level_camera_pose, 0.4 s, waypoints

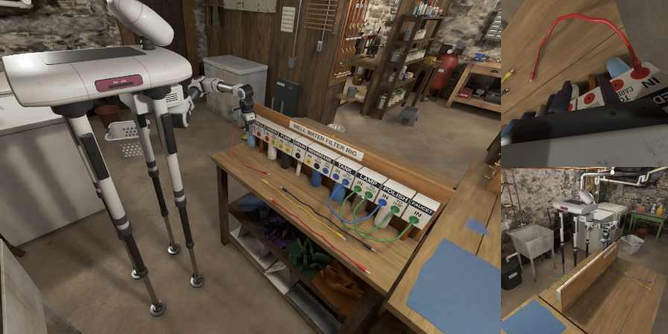R 16 606 1170, 12 99 4, -33 0 94, 48. Base. Camera 1625, 2 59 81, 100 -4 0
R504652543512599504467500594048 B500500500

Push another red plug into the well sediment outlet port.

R517658515514599497516501599048
